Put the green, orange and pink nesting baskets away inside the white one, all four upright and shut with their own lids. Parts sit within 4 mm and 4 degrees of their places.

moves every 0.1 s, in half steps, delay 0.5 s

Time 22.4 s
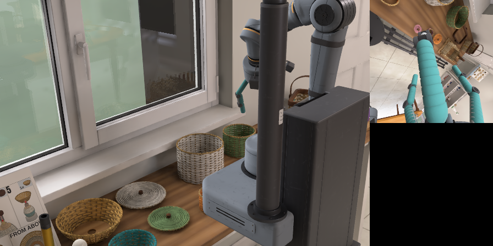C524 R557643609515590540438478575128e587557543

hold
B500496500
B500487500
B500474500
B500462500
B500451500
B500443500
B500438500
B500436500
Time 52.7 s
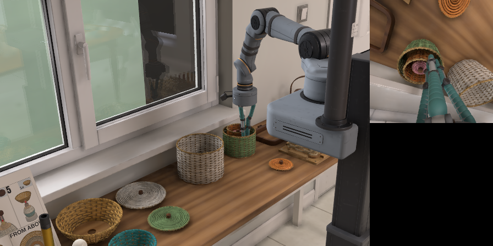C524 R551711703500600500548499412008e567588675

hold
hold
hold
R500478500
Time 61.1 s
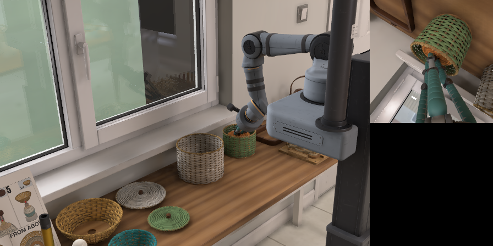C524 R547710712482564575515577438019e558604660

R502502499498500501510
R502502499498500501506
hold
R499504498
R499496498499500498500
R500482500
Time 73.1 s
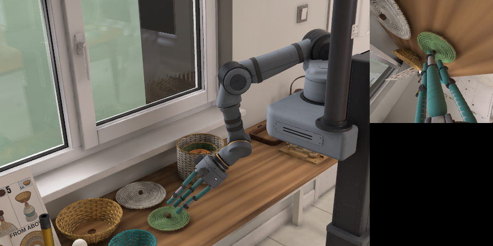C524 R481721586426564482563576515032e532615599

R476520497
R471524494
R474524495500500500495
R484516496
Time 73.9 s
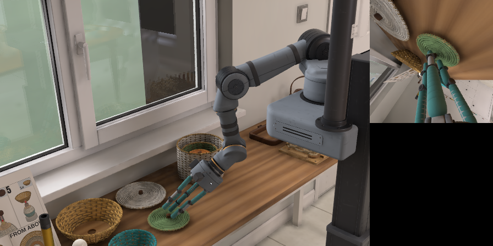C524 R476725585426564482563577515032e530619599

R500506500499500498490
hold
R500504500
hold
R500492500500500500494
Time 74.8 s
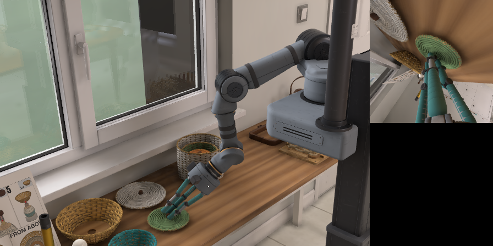C524 R475727585426564482563577515020e529621599

R508396527501506502500
R512402540501508502500
R517410556498508501500
R523422568498508501500
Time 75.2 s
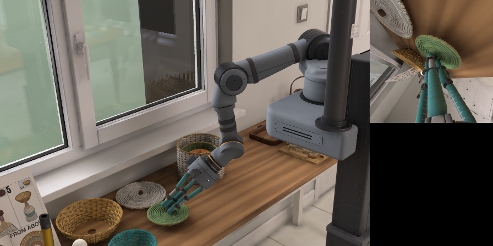C524 R475719585426565483563576514019e529615599

R529434583500508500500
R532450593501508502500
R535464600501508502500
R538478604500508500500
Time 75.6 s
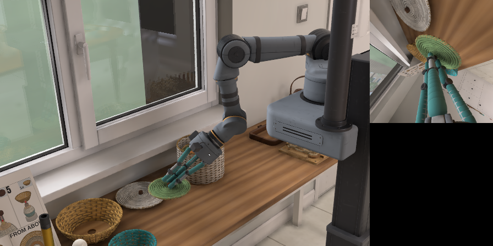C524 R477698592425565487564576511019e531594601

R538490604500508500500
R536496604500508500500
R538500605500508500500
R538502604500508500500
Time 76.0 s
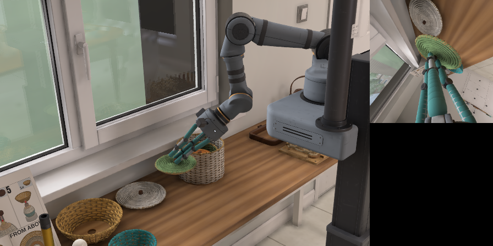C524 R483685610424564491564576507019e538580615

R538504604500510500500
R537506602500508500500
R536510600500508500500
R530516585
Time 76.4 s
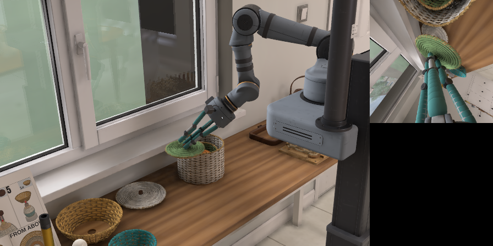C524 R491683632424565496564576504019e547577634

R520522561500504500500
R512520534
R504514513
R501508502
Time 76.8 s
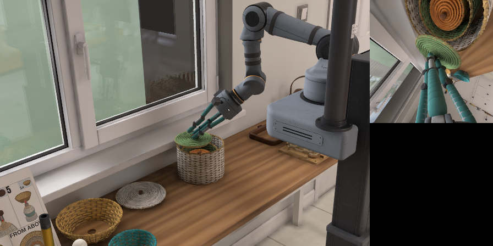C524 R499684654423564500564577500019e557578651

hold
hold
hold
R501518498
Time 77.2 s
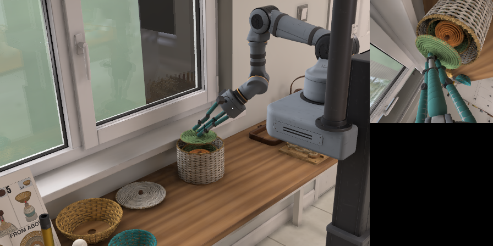C524 R503688666423564501564577498019e564582660

R501538498
R500548500
R500546500
R502534499
R502520499
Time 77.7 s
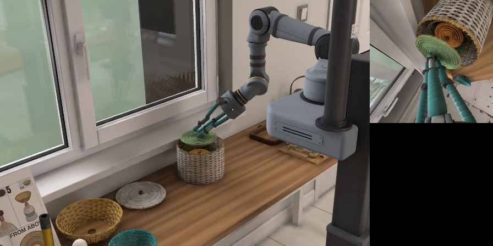C524 R503689666424564501564576498019e564583660

R502508499
R503504497
R505502494
R506502494
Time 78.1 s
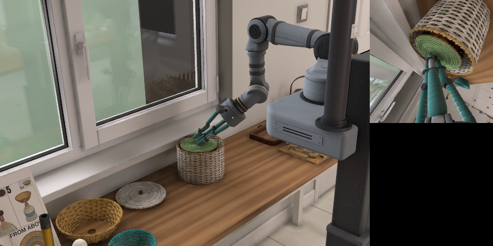C524 R503698665423564501564577498019e563592662

R506502494500500500500
hold
R501502498
hold
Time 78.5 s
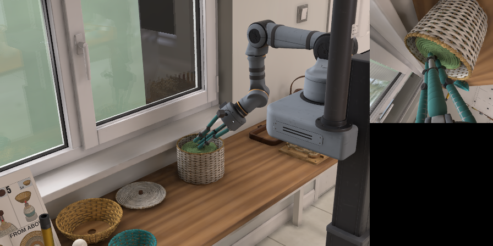C524 R503701665424564501564576498019e563595662

R502502499
hold
hold
R502502499500500500510
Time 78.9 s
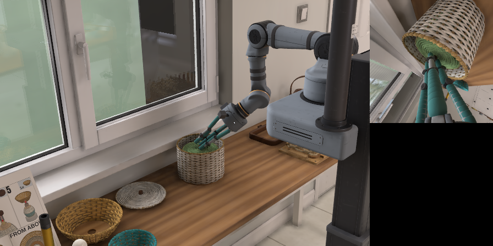C524 R504702664423564502564577498019e563596662

R502502499500500500506
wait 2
R500494500
R500476500
R487462491500500500507
R468460476e477460467
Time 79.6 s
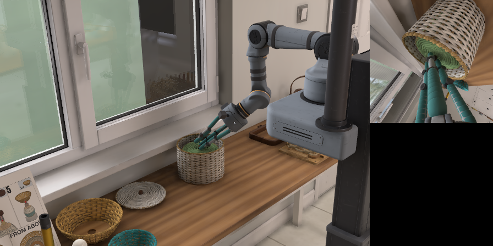C524 R504702664423564502564577499024e563596662

R445468456
R426478443
R415488434
R411494433
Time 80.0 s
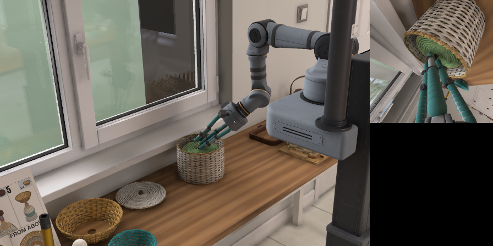C524 R504699664423564502564577498025e563593661

R413498432
R413502432
R415514434
R415526434
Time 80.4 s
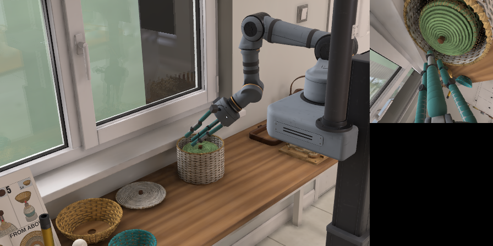C524 R494692656423564502564577498032e555587653

R423542440
R434560447
R448578459
R463592474
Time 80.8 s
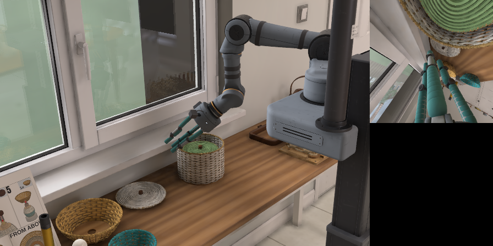C524 R475692641423564501564577498032e539586638

R479588485
R494568494
R502544499
R503524503
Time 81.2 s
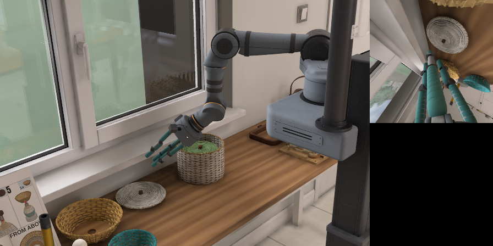C524 R459701628423564501564577498032e527596625

R501512502
hold
hold
hold
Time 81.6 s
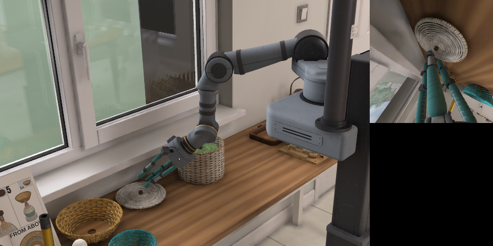C524 R453718623423564501564577498032e522613621

R490510503
R480520502
R473526500
R473522502502500499495
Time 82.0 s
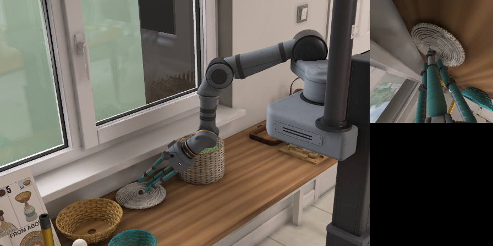C524 R453721623423564502564577498032e522617621

R484516501
R494510500
hold
hold
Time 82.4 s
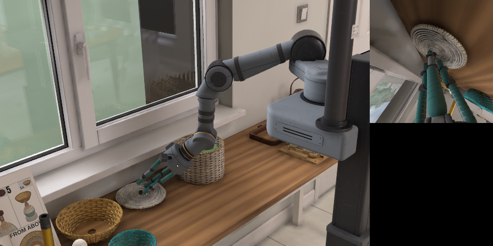C524 R450724624423564501564577498032e522619621

R501506502499500498490
hold
hold
R500504500
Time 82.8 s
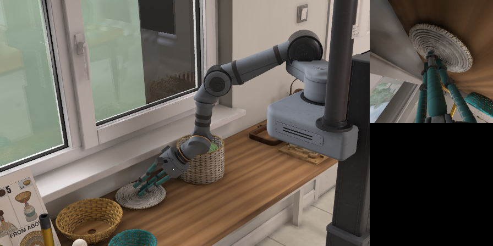C524 R447727624423564502564577499027e521623621

R500500500500502500494
R506488494
R512470486
R520442477
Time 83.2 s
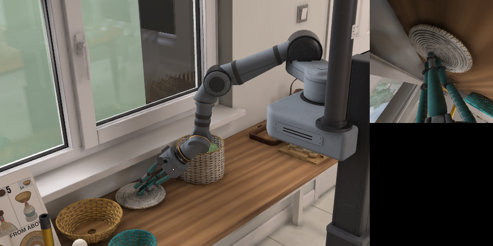C524 R447727624423564501564577499020e520623621

R532422474500498500504
R539410476
R542408479
R547408490
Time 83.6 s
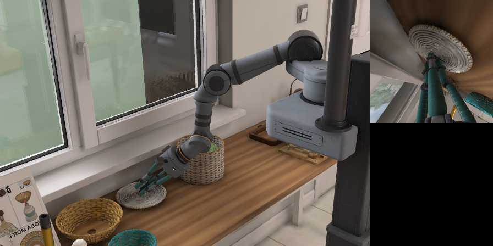C524 R448726623424564502564577498019e520622620

R552410501
R558420520
R560430540
R559448564498500501500
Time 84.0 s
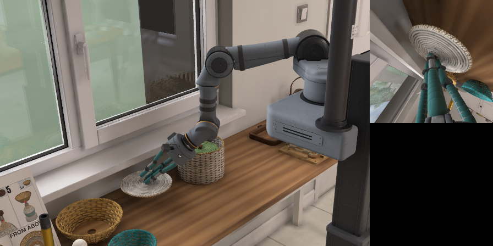C524 R455709618424565502565576499019e522606617

R557464577
R552482589
R549492594
R546500597
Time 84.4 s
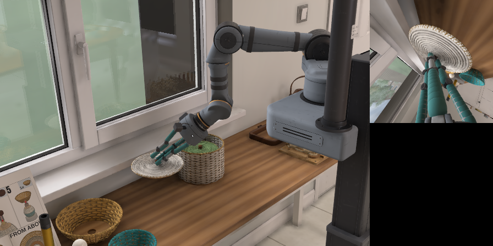C524 R467691620424565502565576499019e529587617

R545502595
R545504593
R541508586
R531514568
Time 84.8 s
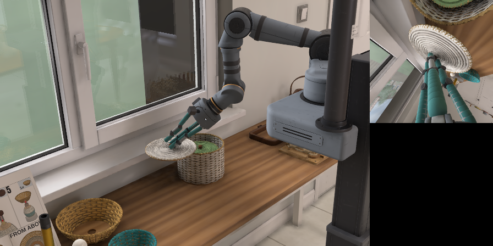C524 R478685637424565502565576498019e539579632

R522518544
R510514520
R502510506
hold
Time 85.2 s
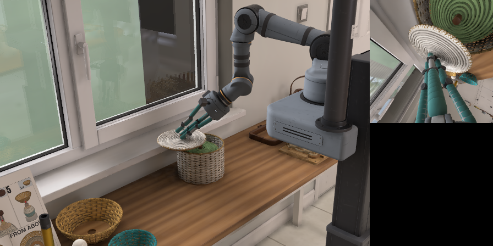C524 R488685657424564501564576498019e550579649

R500502500
hold
hold
hold
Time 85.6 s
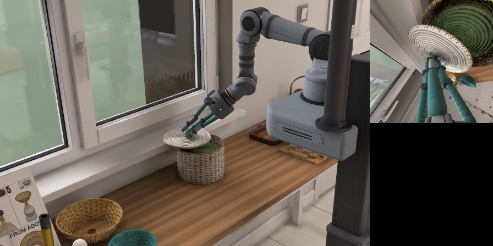C524 R492689665423564501564577498019e556583658

R514500498e516502497
R529500498
R547500496
R555504496
R547510496
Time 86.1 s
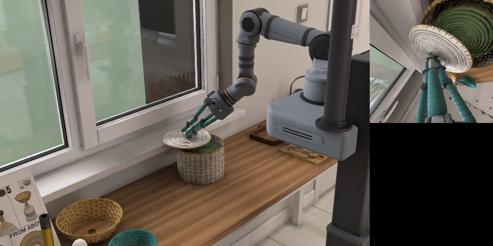C524 R491689665424565502565576498019e556584658

R530516497
R514516498
R504516501
R498510501
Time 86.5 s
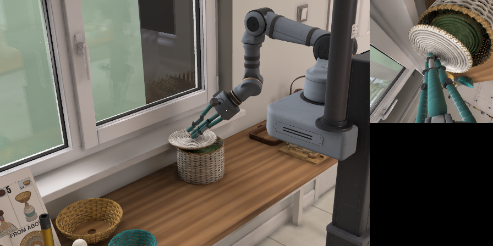C524 R499690665424565502565576498019e560584658

R496504499
R499502498
R505500496
R506500500
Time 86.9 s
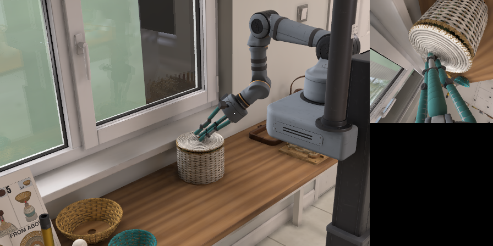C524 R504693664424564502564576498019e564586660

R503500503
R501502502
R498502499
hold
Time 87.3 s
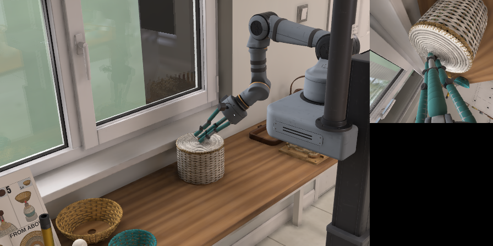C524 R504694664424565502565576499019e564588660

hold
hold
R500502500500500500510
R500502500500500500506
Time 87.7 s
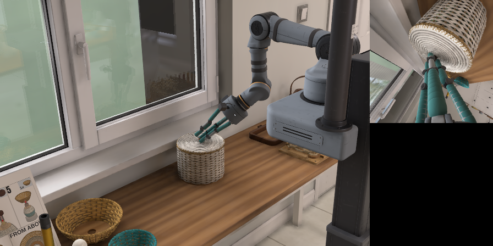C524 R505694665424564502564576499019e564588661

hold
hold
R500492500
R500474500
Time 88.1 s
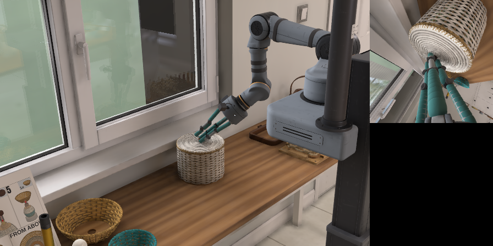C524 R504694664424564502564576499019e564588661

R508448500500500500534
R525424499
R548416498500500500540
R566428499498500501540
